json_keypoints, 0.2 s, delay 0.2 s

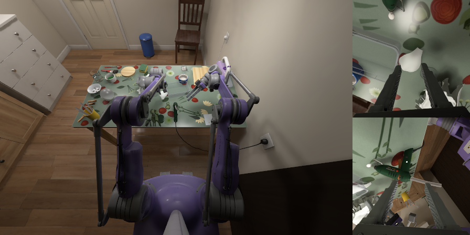R 553 -84 915, -41 69 -59, -84 -3 54, 57. L 671 112 846, 27 -3 -96, -55 81 -18, 42. Camera 23 0 1576, 49 0 -87, 0 -100 0
{"right": {"points": [601.9, -166.7, 986.0, 585.0, -82.3, 894.0, 520.4, -84.8, 935.8]}, "left": {"points": [638.5, 116.5, 961.4, 653.9, 137.6, 840.2, 688.1, 87.1, 851.6]}}

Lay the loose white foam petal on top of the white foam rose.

{"right": {"points": [602.3, -166.6, 986.1, 585.4, -82.2, 894.1, 520.7, -84.7, 935.9]}, "left": {"points": [628.8, 120.1, 940.7, 651.0, 145.7, 821.4, 669.2, 86.8, 828.3]}}
